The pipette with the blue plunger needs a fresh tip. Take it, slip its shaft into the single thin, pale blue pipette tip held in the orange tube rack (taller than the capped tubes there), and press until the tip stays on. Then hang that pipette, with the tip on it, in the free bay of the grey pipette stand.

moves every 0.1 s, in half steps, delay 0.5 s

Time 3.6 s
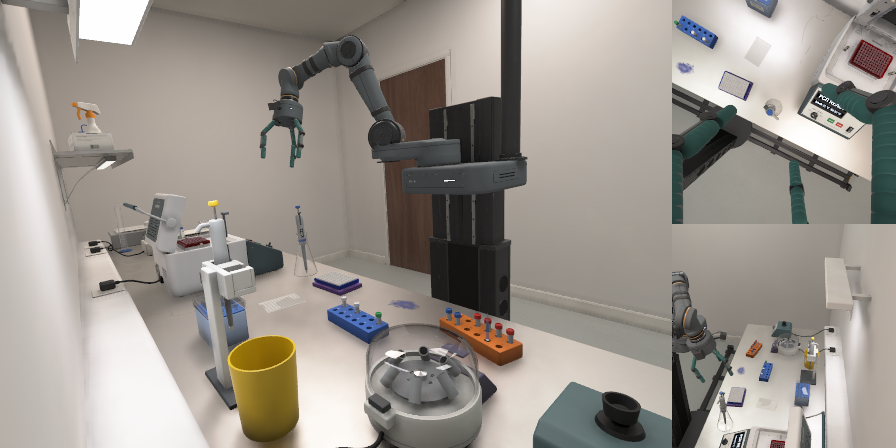C509 R458494542487595472406479473128e522414542

hold
B500500503
B500501511
B500503521
B500504532
B500505542
B500506550
B501507558
B502508565
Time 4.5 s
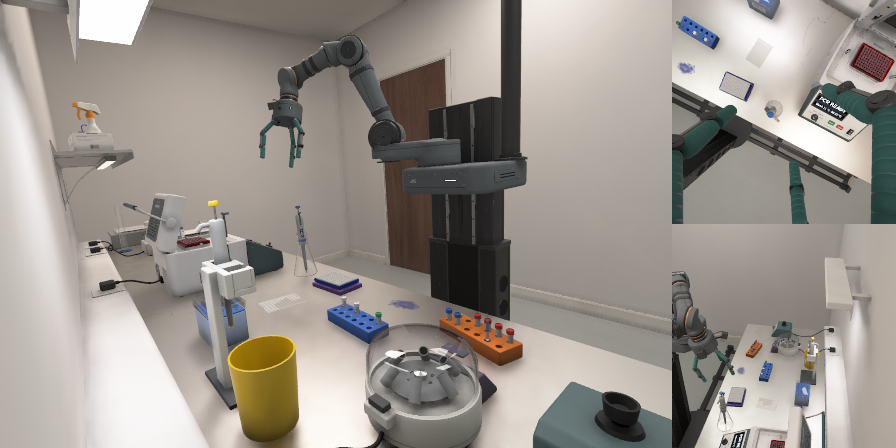C509 R458494539487595472407479471128e522414541

B501509571
B502510575
B503510577
B503509578
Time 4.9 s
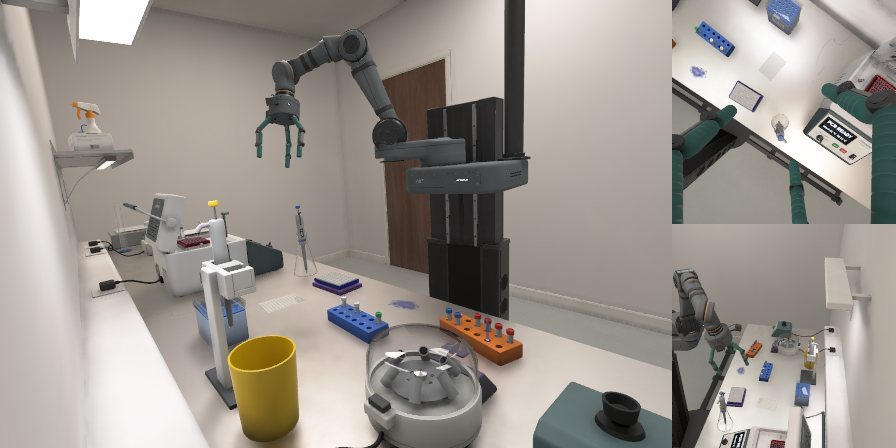C509 R459494522491595470411479460128e523414530

B504509578
B505509577
B505508574
B504507569
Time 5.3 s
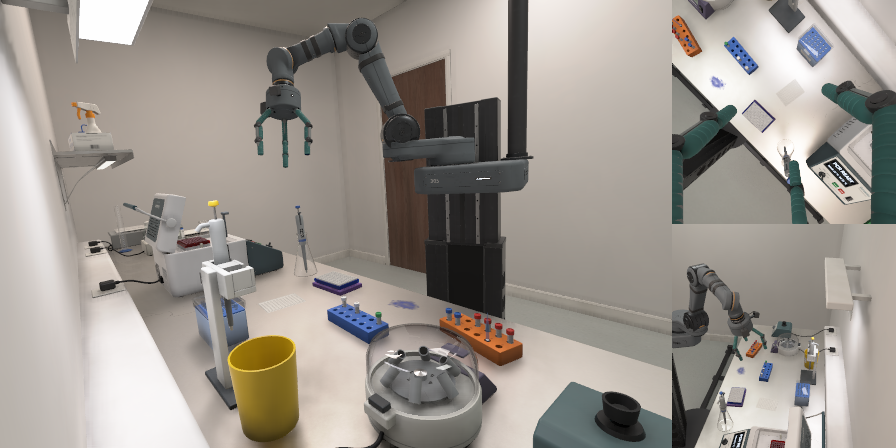C509 R467494490497595469421479442128e527414512

B505506563
B505505555
B504505547
B503503538
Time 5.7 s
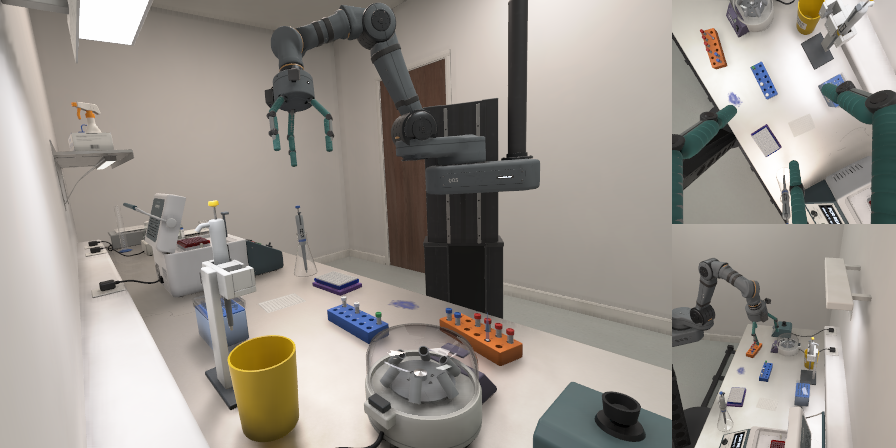C509 R482494456504595470437479425128e535414492

B502502529
B501501518
B501501508
hold
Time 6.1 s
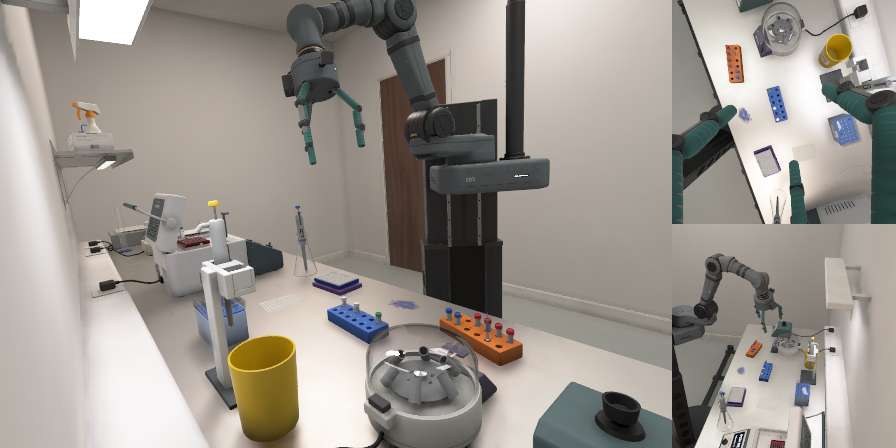C509 R501494429511595471454479413128e545414477

hold
hold
hold
hold
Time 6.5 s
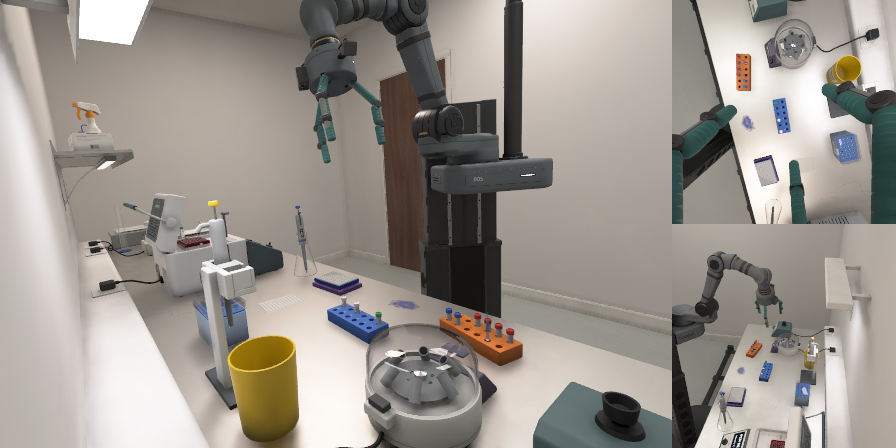C509 R509494421513595472461479410128e550414470

hold
R504506498497492501460
R509512494496484502460
R513518492492476505460
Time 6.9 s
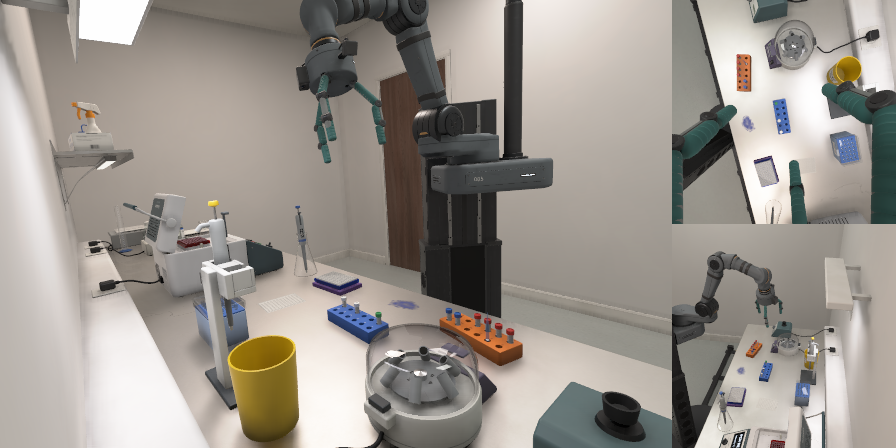C509 R509494421513595472461479410128e550414470

R518522488490468505460
R518524488490466505460
R518526488490466505460
R519526486490464505460
R520524487490464505460
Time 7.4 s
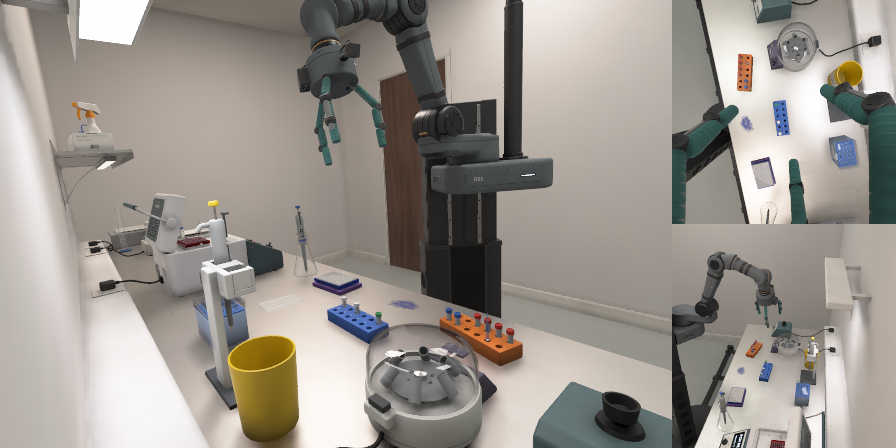C509 R510496420514595471467477408121e550414470

R520524487490466505460
R520526487490466505460
R519526486490464505465
R518524488490464505500
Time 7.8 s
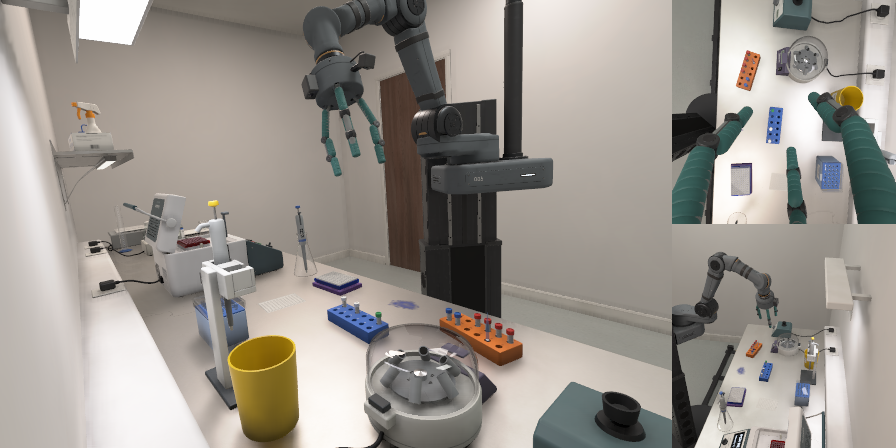C509 R513500418518593468488470405090e549414470

R519524489488466504500
R519526489488466504500
R519526486490464505500
R519526486490466505500
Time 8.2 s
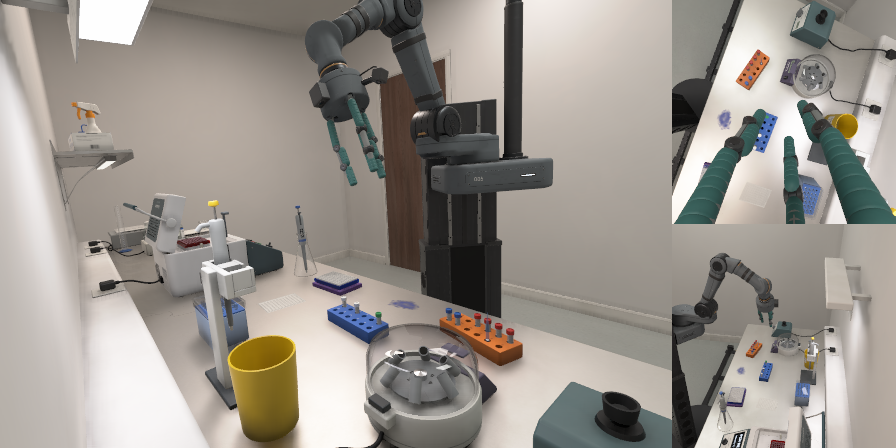C509 R519507415524591466518461410050e546415469

R520526487490466505500
R519524489490464505500
R519524489490464505500
R519526489490466505500
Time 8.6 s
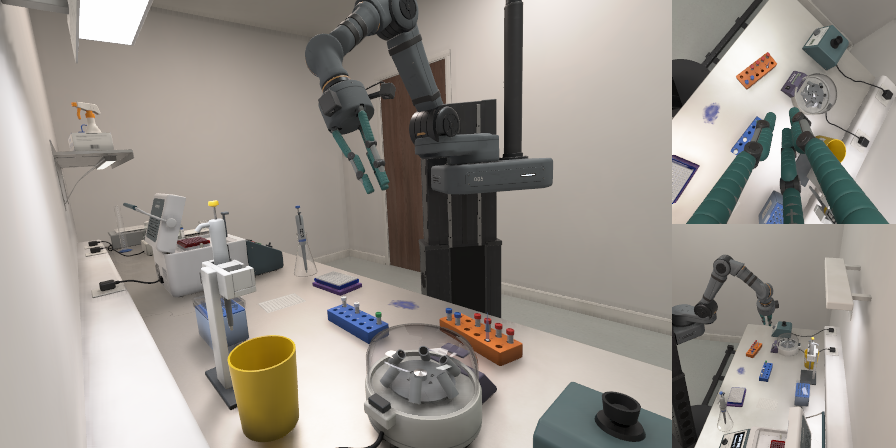C509 R523512412530589465543455422024e543417467

R518526488490466505500
R520524487490464505500
R519524489488464504500
R519526489488466504500
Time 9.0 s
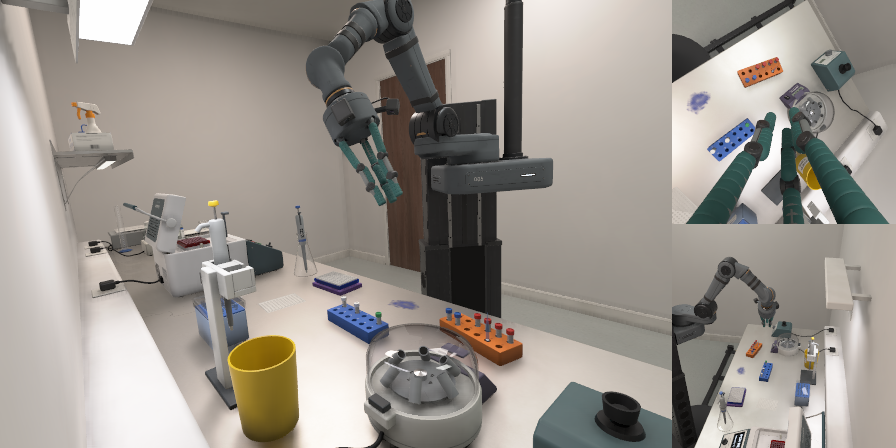C509 R526517409535588467561452437024e539420463

R518526488488466507500
R519524486488466507500
R520524487490466505500
R519526489490464505500
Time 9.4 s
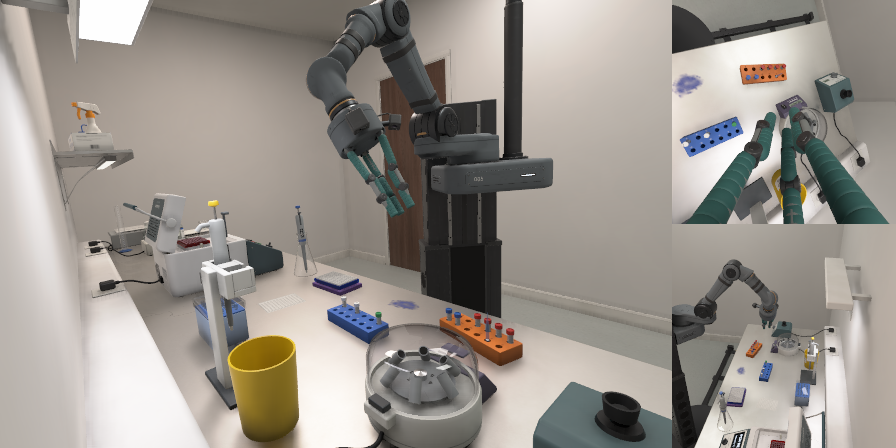C509 R531523407541586470577450460024e536423458

R519526489490464505500
R518526488490466505500
R519526489490466505500
R519526489488466507500
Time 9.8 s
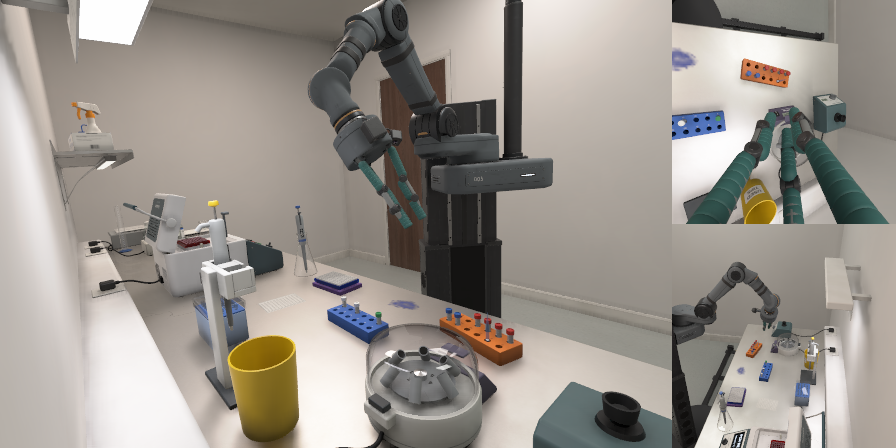C509 R535529404545585475587451490024e534427453

R518526488488466507500
R518524488490464505500
R518526488490464505500
R519526489490466505500
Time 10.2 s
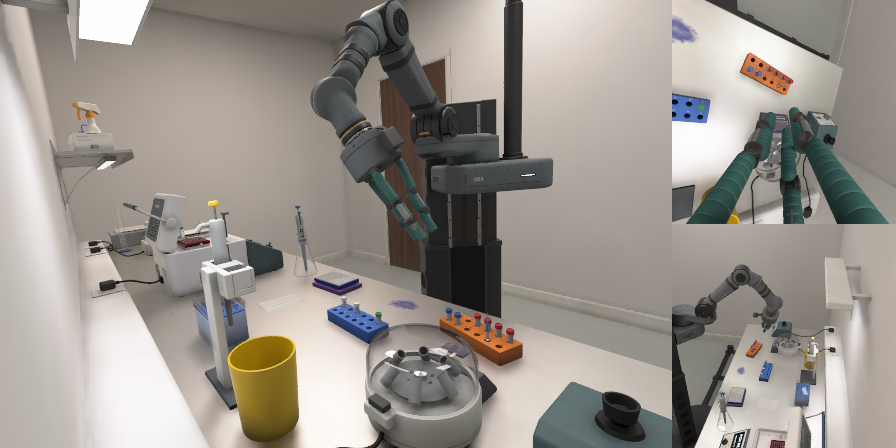C509 R540535401549585481587454518024e533432447

R519526489490466505500
R518526490490466505500
R518526488490466505500
R519528489490468505500
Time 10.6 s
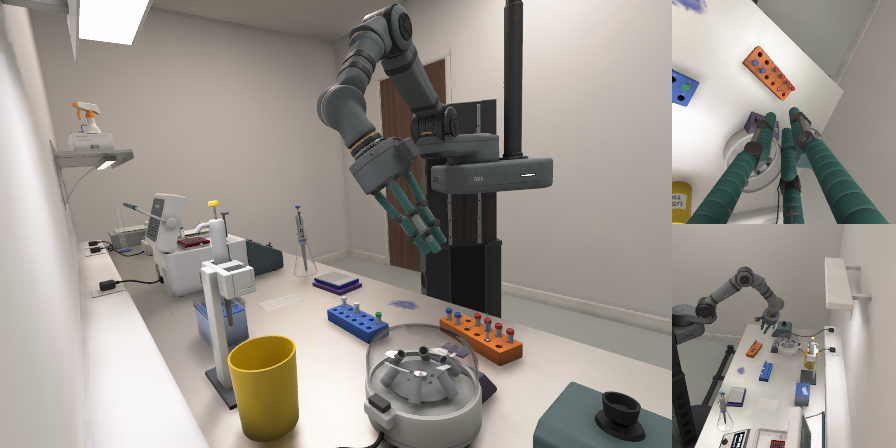C509 R543540399549586486582460541024e534436441

R519534489490472505500
R522542493492478505500
R522550495495484504500
R522554495496490502500
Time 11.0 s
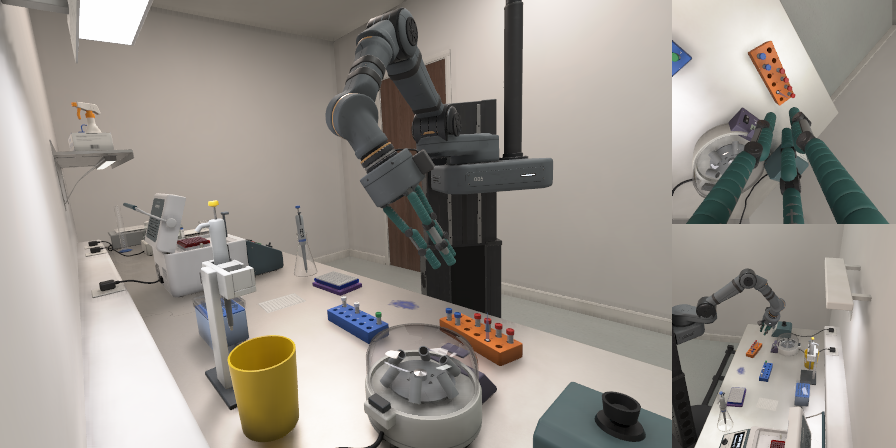C509 R548546396549587493566468567024e535440435

R521550497
R516540501
R507522500
hold
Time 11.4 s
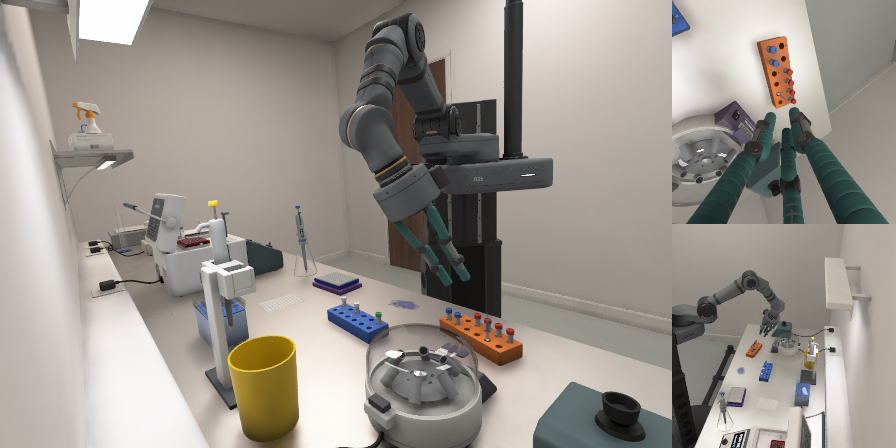C509 R552554394548588498551475582024e538445430

hold
hold
R507510504500500500491
R513522506
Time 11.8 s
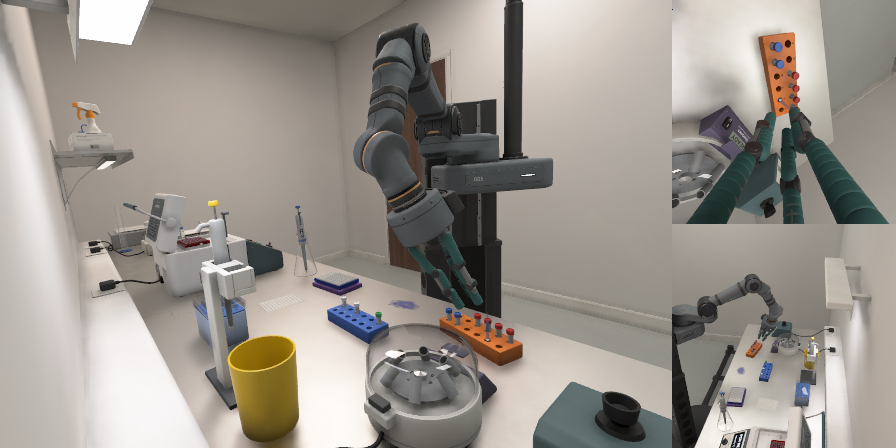C509 R557565394547588499547476585024e539451425

R517528504
R518530502
R518532502
R517530499500500500500
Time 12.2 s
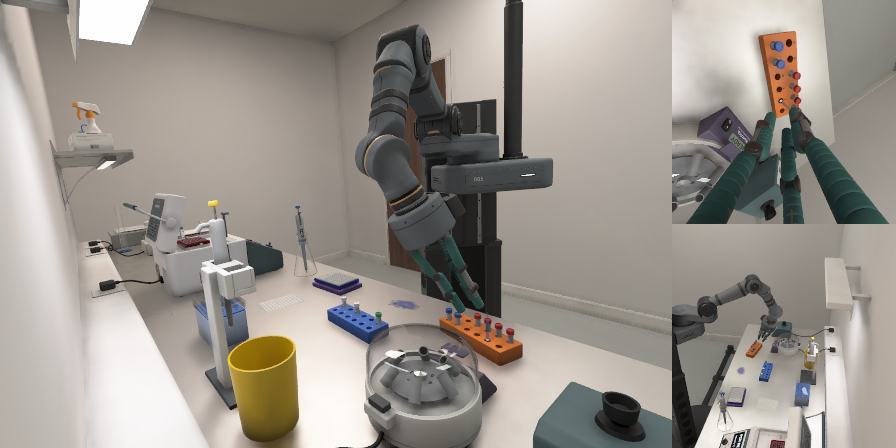C509 R557566394547588498547477585024e539452425

R514526500
R508518498
R504508501
hold
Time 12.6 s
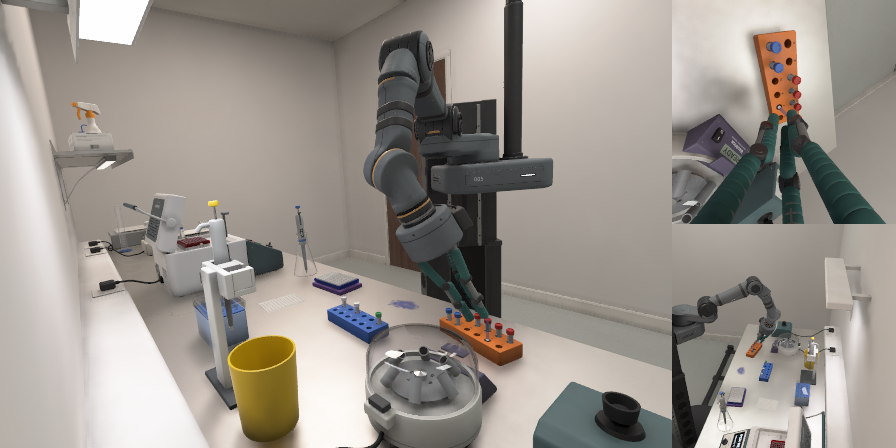C509 R561572395547588498547476585015e539455423

hold
hold
R498500499500500500485
hold
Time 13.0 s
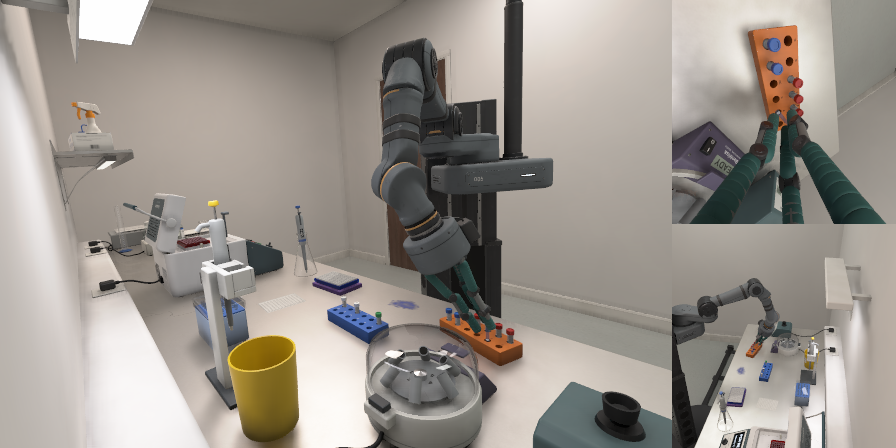C509 R563577394547588499547476585015e540459420

R500500500
hold
hold
hold
hold
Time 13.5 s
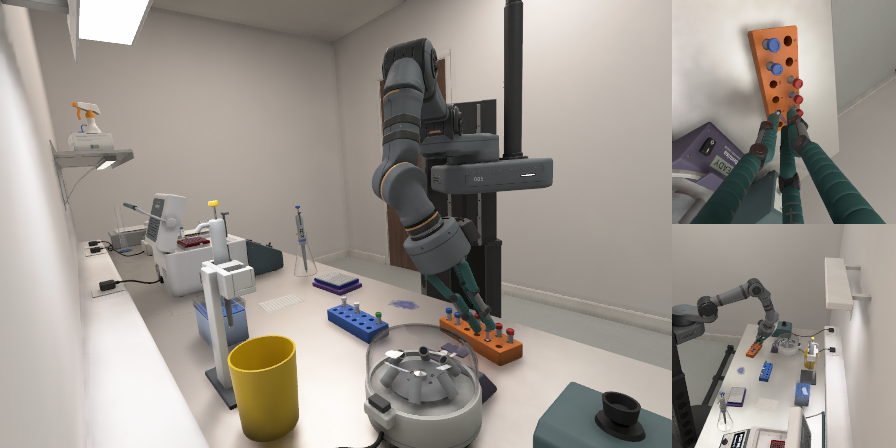C509 R563577394547588498547476585013e540459420

hold
hold
hold
R500486500
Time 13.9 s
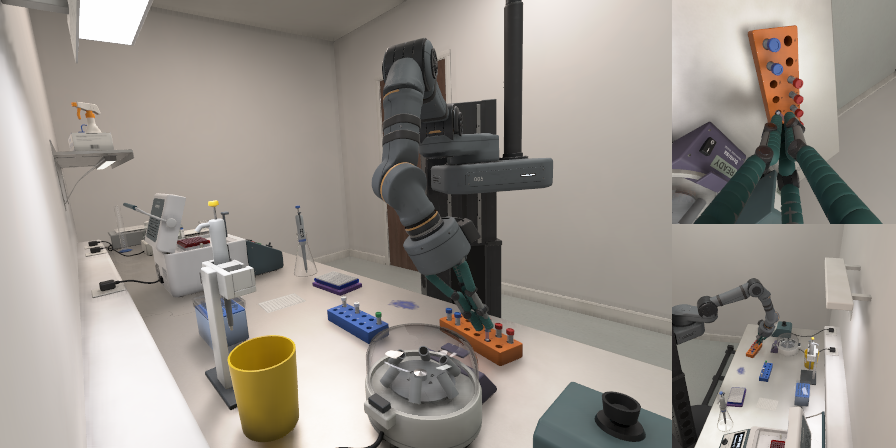C509 R564577395547588498547476585005e540459420

R500468500
R501448498
R504440498501500503500
R509448494502500508500
R515466488504500517500
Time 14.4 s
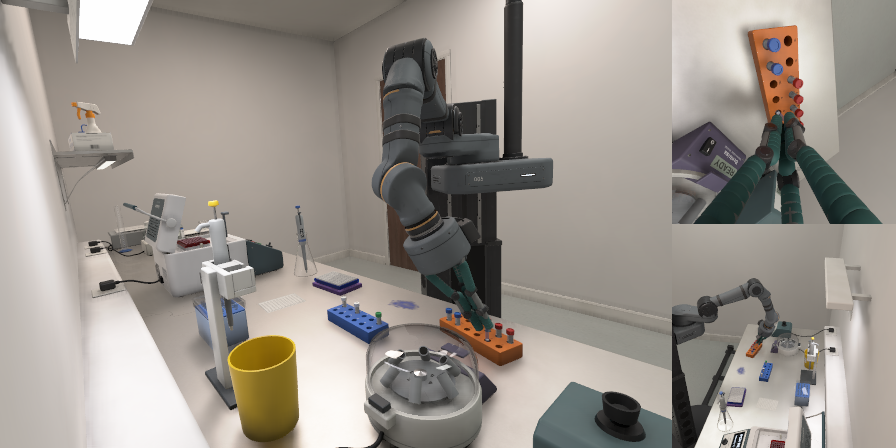C509 R564577395547588499547476585005e540459420

R522488481503500525500
R527504477503500533500
R530510476502500537500
R531510475502500537500
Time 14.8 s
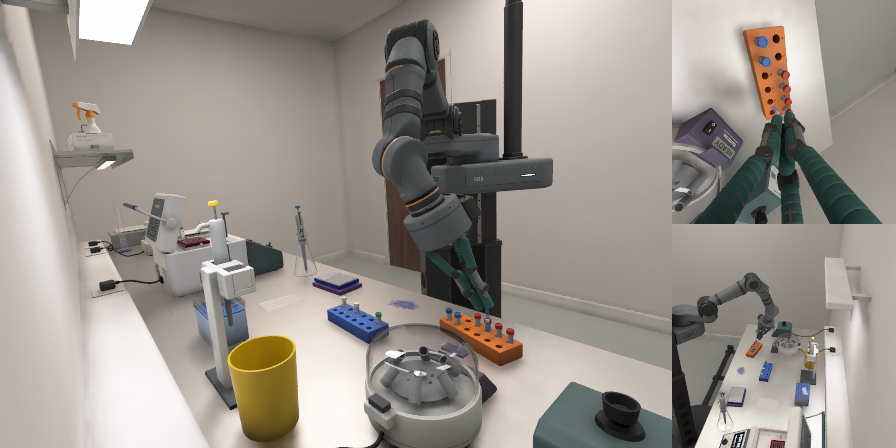C509 R564565394545589498548478585005e543450423

R531512475502500537500
R528512475502500537500
R531512475501500539500e597506468
R531510475503500540500
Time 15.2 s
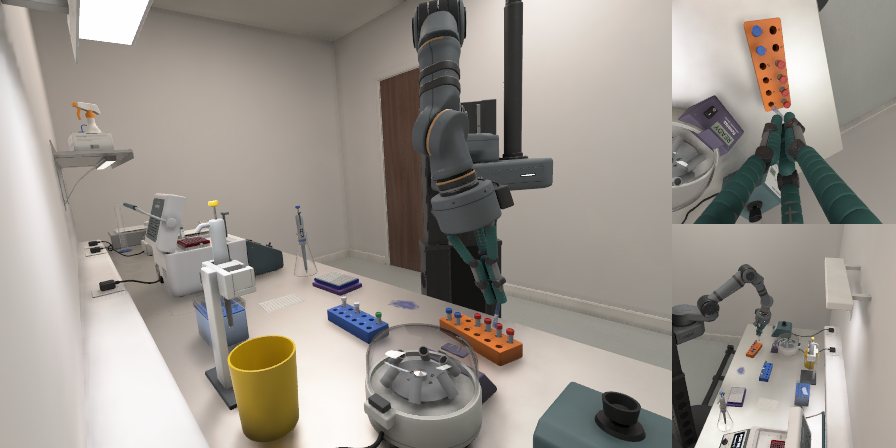C509 R568563390526597499552486584005e555442421

R528510475503500540500
R526510474501500539500
R527510473501500539500
R526508474501500539500
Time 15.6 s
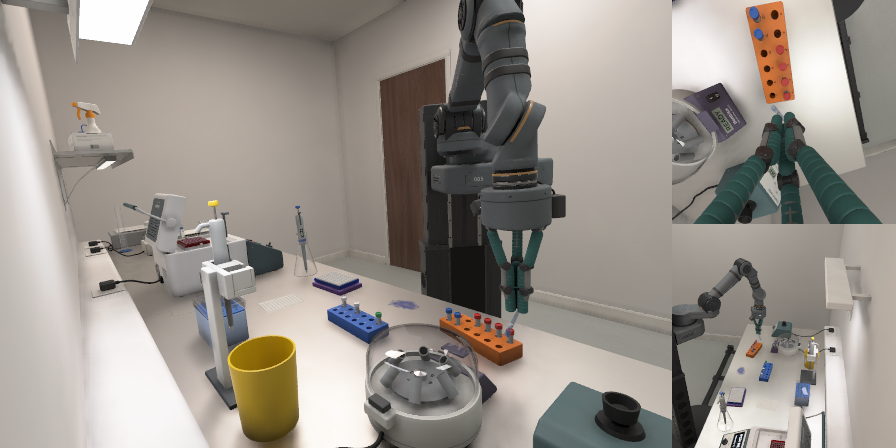C509 R575566385499600501553500585005e575440413

R528508475501500539500
R528510475500500540500
R528510475500500540500
R526510474501500539500
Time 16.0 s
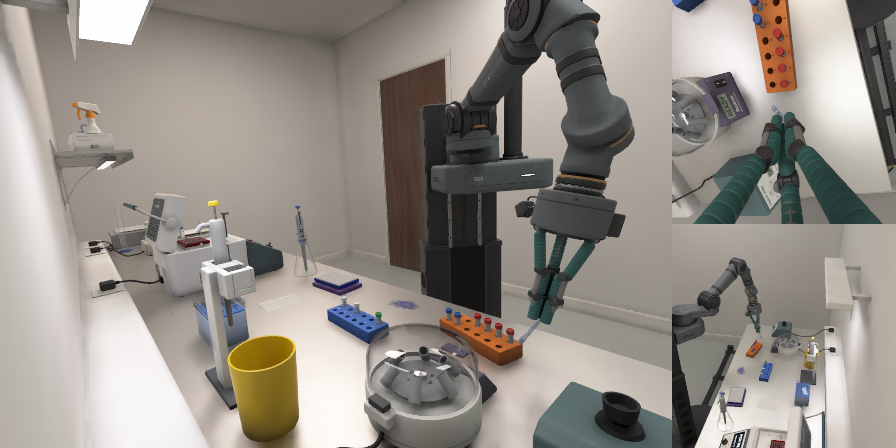C509 R581568379471596502551514585005e595445407

R525510476502500537500
R526512479503500535500
R521522483502498530500
R516534487499498523500
